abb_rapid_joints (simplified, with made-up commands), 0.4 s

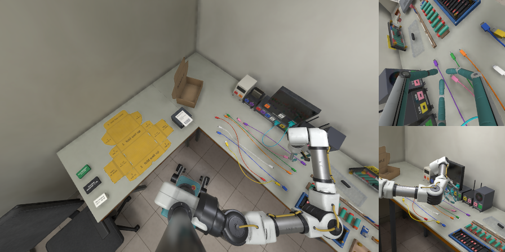R joints 85 68 -63 95 -133 116 98, 558 -562 101, 1 -61 -79, -6 79 -61, 25, tips 0 -19 200, 17 9 200, -17 9 199. Torso joints 229. Base. Camera 166 14 926, 34 16 -93, 42 -91 -1
MoveAbsJ [85.3,67.7,-63.2,94.5,-133.1,115.9,97.6], v10, fine, tool0;
g_MoveTo 25.3;
Set_thumb [0.0,-18.9,199.5];
Set_index [16.7,9.5,199.7];
Set_middle [-16.6,9.2,199.2];
Set_torso [229.2];
Set_base [0.0,0.0,0.0];

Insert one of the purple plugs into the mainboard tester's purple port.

MoveAbsJ [91.3,61.4,-78.2,76.7,-136.9,112.2,106.9], v200, fine, tool0;
g_MoveTo 25.1;
Set_thumb [0.0,-18.6,199.8];
Set_index [16.7,8.8,198.9];
Set_middle [-17.4,10.1,199.8];
Set_base [0.1,0.1,0.0];
